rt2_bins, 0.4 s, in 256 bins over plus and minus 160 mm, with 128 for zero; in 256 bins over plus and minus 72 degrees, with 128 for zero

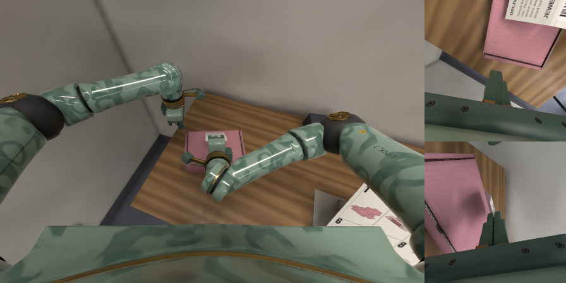R 414 -9 976, 87 4 -49, 49 3 87, 0. L 488 119 963, 1 -1 -100, -100 -5 -1, 0. Base. Head 0 57. Camera 111 0 1441, 54 0 -84, 0 -100 0

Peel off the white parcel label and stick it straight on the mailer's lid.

0 130 130 115 128 128 128 254 127 120 126 128 128 128 255 128 128 128 128 128
